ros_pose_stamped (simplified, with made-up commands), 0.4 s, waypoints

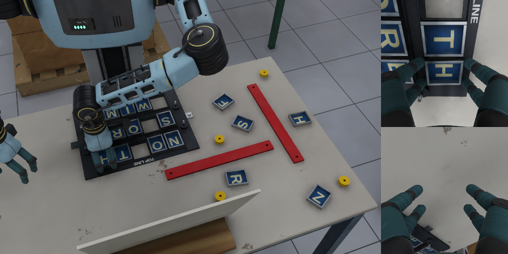R 438 -241 77, 0 0 -100, -48 -88 0, 65, tips 19 -41 131, 19 41 131, -19 41 131, -19 -41 131. L 391 -25 23, 0 0 -100, 98 20 0, 58, tips 19 36 131, 19 -37 131, -19 -37 131, -19 37 131. Base. Camera 1016 137 900, -62 8 -78, 13 99 0
right_pose: {position: {x: 0.4380, y: -0.2414, z: 0.0774}, orientation: {x: -0.969, y: 0.247, z: 0.000, w: 0.002}}
right_gripper: {position: 0.0653}
right_thumb: {thumb_x: 0.0186, thumb_y: -0.0406, thumb_z: 0.1311}
right_index: {index_x: 0.0186, index_y: 0.0409, index_z: 0.1315}
right_middle: {middle_x: -0.0186, middle_y: 0.0409, middle_z: 0.1314}
right_ring: {ring_x: -0.0186, ring_y: -0.0406, ring_z: 0.1312}
left_pose: {position: {x: 0.3905, y: -0.0248, z: 0.0228}, orientation: {x: -0.634, y: -0.773, z: 0.000, w: 0.002}}
left_gripper: {position: 0.0577}
left_thumb: {thumb_x: 0.0186, thumb_y: 0.0364, thumb_z: 0.1308}
left_index: {index_x: 0.0186, index_y: -0.0375, index_z: 0.1313}
left_middle: {middle_x: -0.0186, middle_y: -0.0373, middle_z: 0.1312}
left_ring: {ring_x: -0.0186, ring_y: 0.0366, ring_z: 0.1312}
base: {forward: 0.0000, left: 0.0000, turn_left: 0.000}

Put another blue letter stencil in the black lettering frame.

right_pose: {position: {x: 0.4376, y: -0.2413, z: 0.0777}, orientation: {x: -0.969, y: 0.247, z: 0.000, w: 0.002}}
right_gripper: {position: 0.0657}
right_thumb: {thumb_x: 0.0186, thumb_y: -0.0399, thumb_z: 0.1311}
right_index: {index_x: 0.0186, index_y: 0.0415, index_z: 0.1315}
right_middle: {middle_x: -0.0186, middle_y: 0.0415, middle_z: 0.1313}
right_ring: {ring_x: -0.0186, ring_y: -0.0410, ring_z: 0.1312}
left_pose: {position: {x: 0.3886, y: -0.0141, z: 0.0575}, orientation: {x: -0.624, y: -0.781, z: 0.000, w: 0.002}}
left_gripper: {position: 0.0660}
left_thumb: {thumb_x: 0.0186, thumb_y: 0.0405, thumb_z: 0.1308}
left_index: {index_x: 0.0186, index_y: -0.0408, index_z: 0.1313}
left_middle: {middle_x: -0.0186, middle_y: -0.0416, middle_z: 0.1312}
left_ring: {ring_x: -0.0186, ring_y: 0.0409, ring_z: 0.1312}
